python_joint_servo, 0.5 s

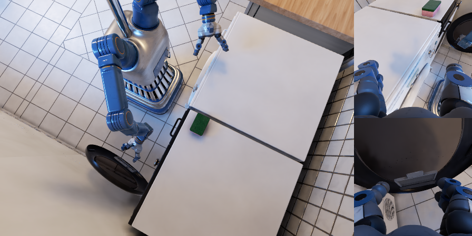R joints 53 76 0 91 50 -72 98, 250 -605 505, -19 -85 -49, -92 33 -21, 85, tips 0 -54 116, 15 53 117, -16 54 117. L joints -23 12 -21 132 -96 -26 134, 447 54 925, 49 -64 -60, -82 -56 -7, 115, tips 0 72 116, 15 -71 117, -15 -71 117. Torso joints 27. Camera 529 -443 1731, -9 15 -98, 89 45 -1
right.servo_j([0.929, 1.322, -0.002, 1.591, 0.876, -1.253, 1.716])
right.gripper.move(0.085)
right.move_thumb(0.000, -0.054, 0.116)
right.move_index(0.015, 0.053, 0.117)
right.move_middle(-0.016, 0.054, 0.117)
left.servo_j([-0.395, 0.201, -0.370, 2.311, -1.682, -0.451, 2.345])
left.gripper.move(0.115)
left.move_thumb(0.000, 0.072, 0.116)
left.move_index(0.015, -0.071, 0.117)
left.move_middle(-0.015, -0.071, 0.117)
torso.move(0.027)

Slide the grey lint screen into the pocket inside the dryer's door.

right.servo_j([0.886, 1.268, 0.024, 1.716, 0.917, -1.327, 1.751])
right.move_index(0.014, 0.053, 0.117)
right.move_middle(-0.016, 0.053, 0.117)
